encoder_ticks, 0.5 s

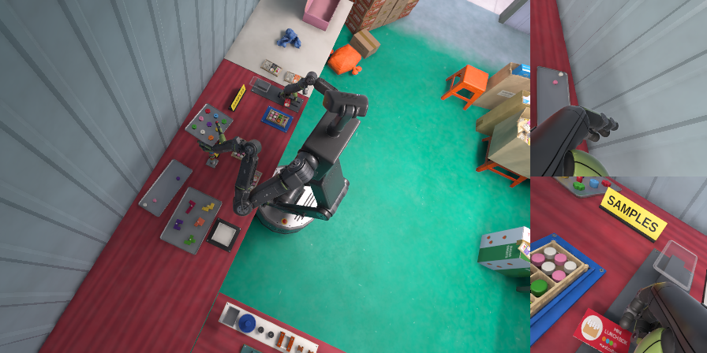R joints -13 39 12 113 62 -73 -12, 354 -315 26, -16 21 -97, 93 37 -7, 18, tips 17 23 106, 17 68 108, 6 43 72, -10 40 65, -21 39 58. L joints 39 52 -5 139 29 -104 149, 478 324 424, 93 -33 -18, -23 -88 42, 96, tips 15 12 123, 21 -106 124, 4 -106 125, -13 -107 122, -28 -104 102. Torso joints 457. Base. Camera 52 843 1761, 7 -35 -93, -82 -55 14
1896,2490,2187,3333,2757,1216,1915,18,17,23,106,17,68,108,6,43,72,-10,40,65,-21,39,58,2487,2640,1986,3633,2375,865,3745,96,15,12,123,21,-106,124,4,-106,125,-13,-107,122,-28,-104,102,457,0,0,2048

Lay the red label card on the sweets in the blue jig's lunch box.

1828,2381,2136,3494,2512,1268,2074,17,17,23,106,17,68,107,6,43,72,-10,40,65,-21,39,59,2487,2640,1986,3633,2375,865,3745,96,15,12,123,21,-106,124,4,-106,125,-13,-107,122,-28,-104,102,457,0,0,2048
